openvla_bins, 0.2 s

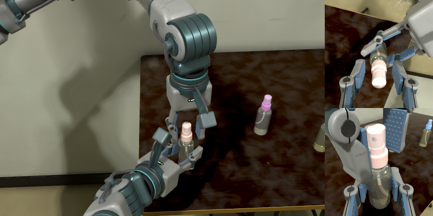R 54 88 764, 58 -33 74, 80 38 -46, 33. L 49 50 720, 2 74 67, -97 16 -16, 42. Camera 717, -2 -74 -67

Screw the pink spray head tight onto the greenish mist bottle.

128 128 128 128 128 128 72 127 128 128 128 128 128 112
